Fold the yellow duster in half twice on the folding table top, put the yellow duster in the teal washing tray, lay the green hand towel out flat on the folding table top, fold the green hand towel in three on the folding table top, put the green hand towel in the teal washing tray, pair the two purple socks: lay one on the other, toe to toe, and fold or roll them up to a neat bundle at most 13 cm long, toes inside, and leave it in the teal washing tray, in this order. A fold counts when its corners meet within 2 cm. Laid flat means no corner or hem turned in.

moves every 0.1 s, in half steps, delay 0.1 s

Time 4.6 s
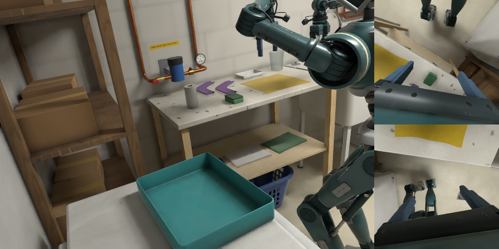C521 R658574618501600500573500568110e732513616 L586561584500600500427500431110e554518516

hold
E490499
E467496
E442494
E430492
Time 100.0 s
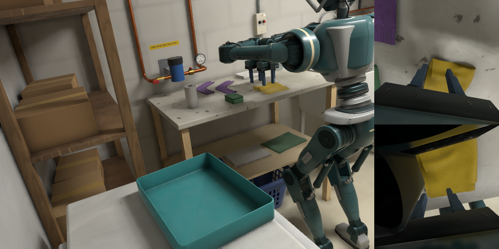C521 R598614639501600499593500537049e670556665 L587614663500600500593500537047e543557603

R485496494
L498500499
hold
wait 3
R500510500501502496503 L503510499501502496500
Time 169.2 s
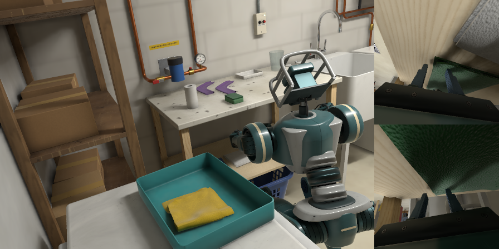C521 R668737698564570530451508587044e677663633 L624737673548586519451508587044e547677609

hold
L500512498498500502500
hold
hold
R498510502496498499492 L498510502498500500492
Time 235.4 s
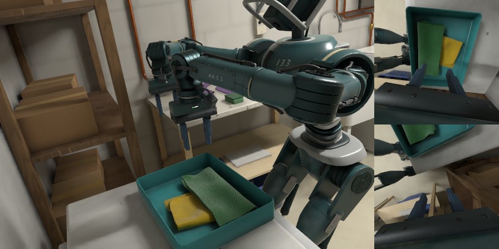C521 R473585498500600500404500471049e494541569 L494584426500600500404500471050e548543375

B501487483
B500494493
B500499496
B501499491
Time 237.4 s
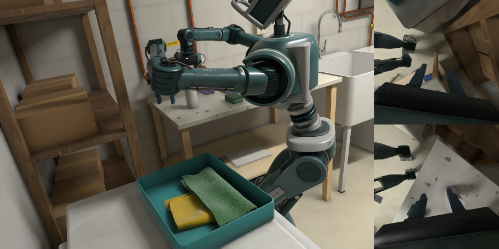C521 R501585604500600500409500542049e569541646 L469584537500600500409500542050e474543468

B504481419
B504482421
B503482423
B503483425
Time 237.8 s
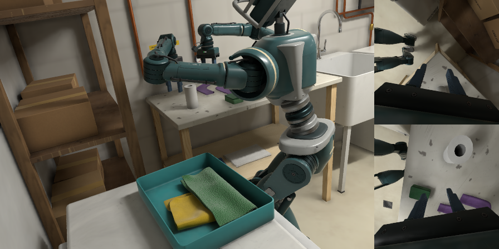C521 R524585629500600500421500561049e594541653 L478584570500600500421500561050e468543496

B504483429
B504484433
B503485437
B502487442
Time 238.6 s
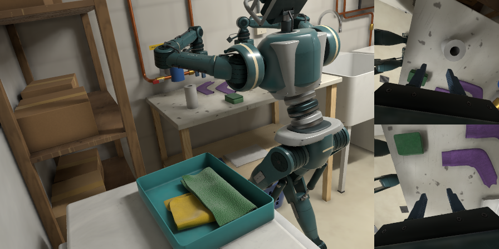C521 R574585657500600500450500587049e648541653 L509584620500600500450500587050e472543556

B501494474
B501496481
B501498489
hold
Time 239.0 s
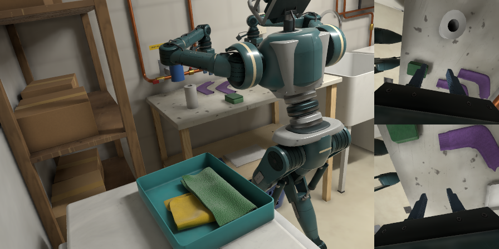C521 R586585661500600500457500590049e660541650 L518584629500600500458500591050e476543568

hold
hold
hold
hold
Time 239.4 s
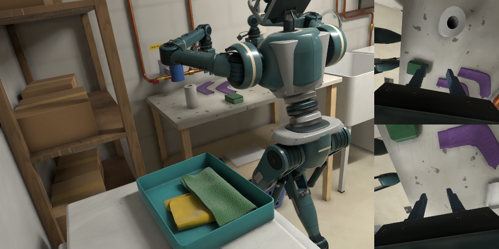C521 R587585661500600500458500591049e661541650 L519584630500600500458500591050e476543569

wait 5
R490508498499500502500 L500506511501500498500
R477516497498500504500 L499516523503500497500
R458530498499502508500 L499532545504502495500
R441542497499502513500 L500542563505502493500
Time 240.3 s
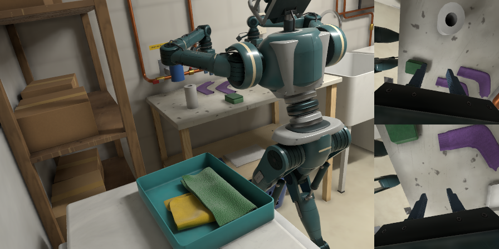C521 R583587660498600499458500591049e658543651 L519587633501600501458499591050e477545572

R428552496498502514500 L501552576508502490500
R422556494496502516500 L500558584509504489500
R419558492495502517500e452532506 L498560588509504489500
R419558492497502518500 L498558588510502491500
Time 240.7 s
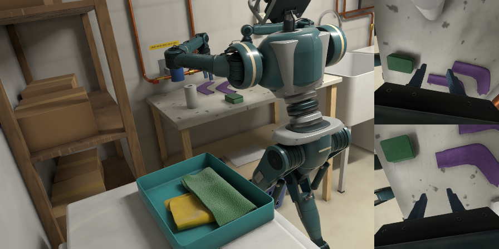C521 R567599659487599497460498591049e648550653 L519599651509599506460498592050e482553581

R425554493498504516500 L498554582510502491500e534526542
R435546495499502513500 L499546571508502492500
R453532498500502511500 L501532550507502494500
R472520499 L500520530
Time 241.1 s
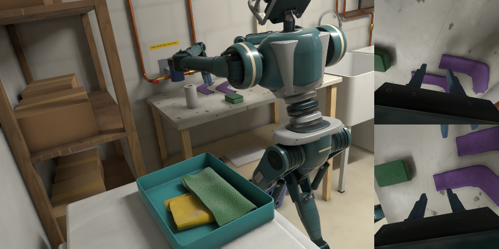C521 R552610657476597495461495592049e639557653 L519610667516598511462496592050e490558589

R488508497 L500506515503500499500
R498502499499500502500 L500500504503500499500
L500500500
hold
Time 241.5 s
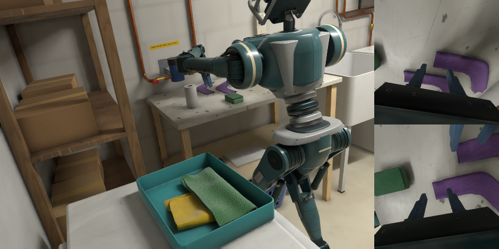C521 R549612657474596495462495592049e639558653 L519612670517598513462494592050e491559590

R500500500 L500502500
R500508500 L501508503
R500516500 L503516503
R502528501 L505526504
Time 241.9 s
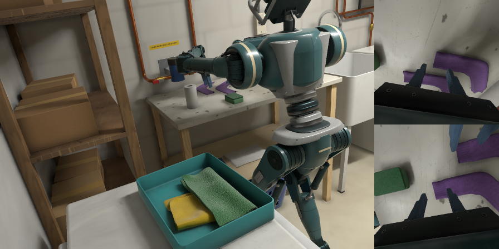C521 R549612657474596495462495592049e639559653 L519612670517598513462494592050e491560590

R502536501502500501500 L502536505
R502538501 L502538505
R500536500 L503536503
R500532500e498510499 L502530501
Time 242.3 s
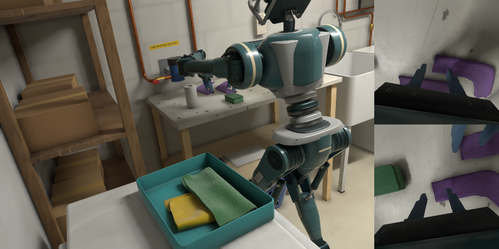C521 R549620657474596495462494592049e639564653 L520620671517598513462494592050e492564591

R500524500e498504499 L500526500
R500516500 L500516500
R500512500 L500512500
L500514500
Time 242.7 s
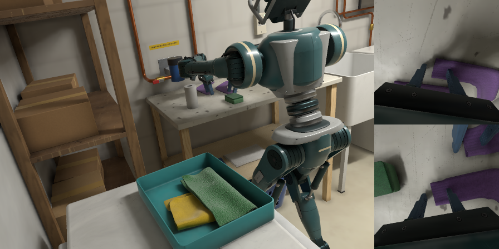C521 R549624657473596495462494592049e639564652 L520624671517598513462494592050e493565591

hold
R500510500501500498500
hold
R499510502501500498491 L500514500500500500491
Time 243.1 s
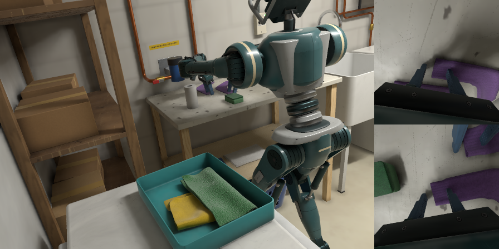C521 R549624657474596495462494592049e639564652 L520624671517598513462495592050e493565591

R498510506 L498512504
R496510514502500501485 L496512509502500501481
R494510519 L493510517
R492510518502500501490 L492510518502498501487
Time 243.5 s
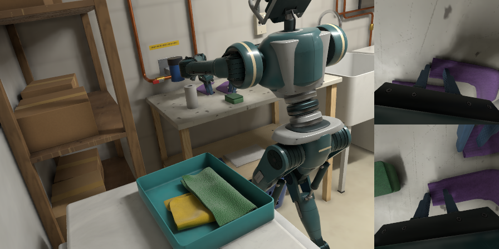C521 R549624658474596495462495592031e638565652 L520624672517598512462495592031e494566592

R493510517500502500490 L492510518500500500500
R495510513494500498490 L491512516496500498490
R496510514487500495490 L492512514487500495490
R497512512482500492494 L494512510482500492494
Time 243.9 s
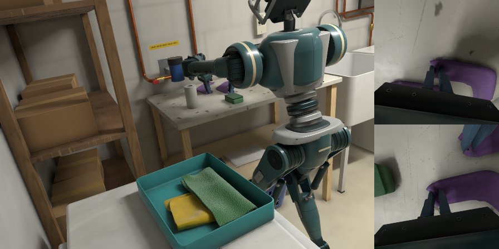C521 R548624661475596492462497592010e636565652 L518624675519598511462497592010e497566594

R497512512487500495495 L494512510487500495495
R498512510 L494512508
R497512507 L495512507
R497510507499500497500 L496510505
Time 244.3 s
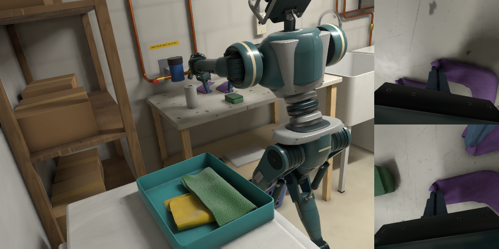C521 R547624663477596486462505592004e632566651 L518624677522598504462505592004e506566600

R498502506 L496502505497500501490
R500492504 L498492506
R498478504 L498480504500500500500
R498468504 L499468502
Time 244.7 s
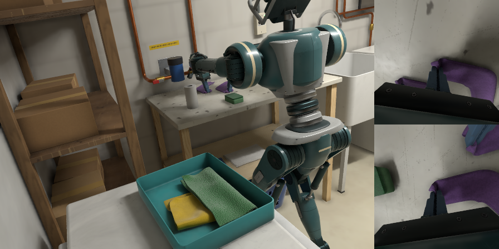C521 R547622664478596485462506592004e631565651 L517622678521598503462506592003e508565601

R499470502502500501500 L497468501
R499478502 L498478504
R499488502 L499490502
hold
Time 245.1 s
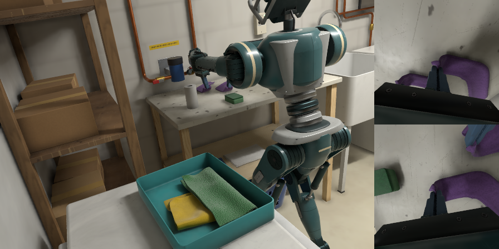C521 R547617664478597486462505592004e631563651 L517617678522598503462506592003e508562601

L500500500
hold
L502498501502500501500
R507500494502498501500 L501492503504498502500
R516500487504496500500 L498482506507498505500
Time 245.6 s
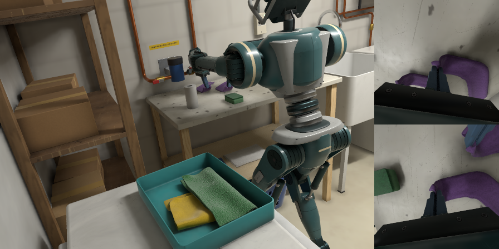C521 R547617664478597486462505592004e632563651 L517616678521598504462505592003e507562601

R531502478509492499500e538488507 L500464511512500507500
R542502466512488498500e551482508 L500448515519500512500
R555502456516486498500 L499432519524500516500e471456481
R562502450518484499500 L500422522525500517500
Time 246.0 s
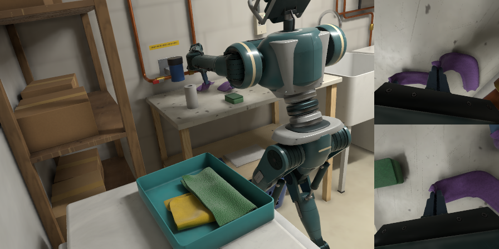C521 R553617659479597491457499590004e639560653 L517609681515598513462494592003e503559599

R565502449518482499500 L502418522525498517500
R563504448519482497500 L503418523524496516500
R556508448517484496500 L505416524521496517500
R553510446516484498500 L510414524518494518500
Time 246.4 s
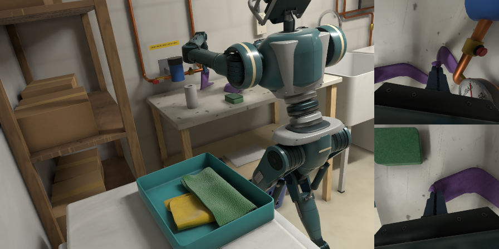C521 R569618646480598504444486582004e655557653 L517589686500594533463470588003e500546596

R548510446516484498500 L514412523514492519500
R546508448515484495500 L515412521512490518500e541448511
R541508454512486496500 L512422518511492515500e540452508
R533508462512488498500 L510434517510494513500
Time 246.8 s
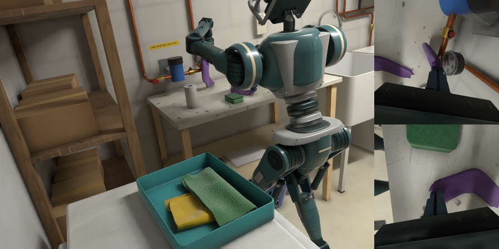C521 R578620636481597512436478573004e660557652 L520572691487590541463457582003e506538597

R522508472508492497500 L508454512507496509500
R514504482505496498506 L506470507504496506500
L503482503503498503500
R501500498500498500525 L506484502
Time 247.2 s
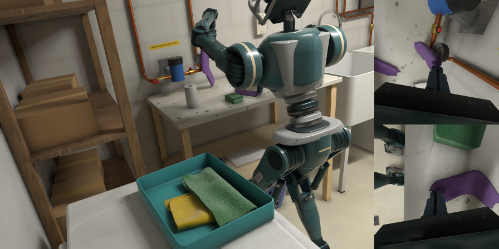C521 R584621629481597518431474567005e661557652 L522561693479587545463450578003e513532598

R500500500498498499500 L509478499502498501500
R503496497497500497526 L515470500
R507488494492500492500 L524466499502498501500
R510480491489500489510e500476500 L534466497500496500500
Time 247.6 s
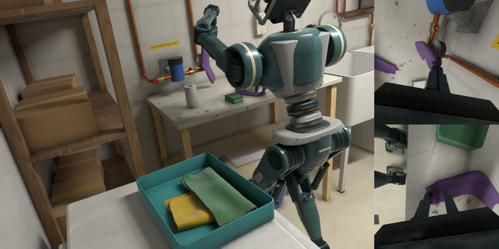C521 R584621629482597517430475567036e662556652 L524556693478586546463449577003e516530599

R520472500486504486500 L538468496
R529464514485508485503 L541476495498498499500e535482504
R536464539485514489500 L537484494
R542468561490518494504 L534492492498498499500
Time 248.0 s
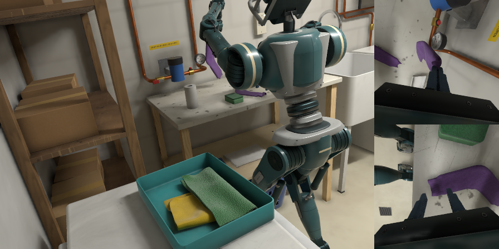C521 R589615629492599508430489571049e663551651 L532549692477586545461449577003e524527600

R546472578495522496500 L531498493
R548472587497524497503 L529500493498500499500
R549472590497524497500 L525500491
R547474589497524497504 L525500491499500497500
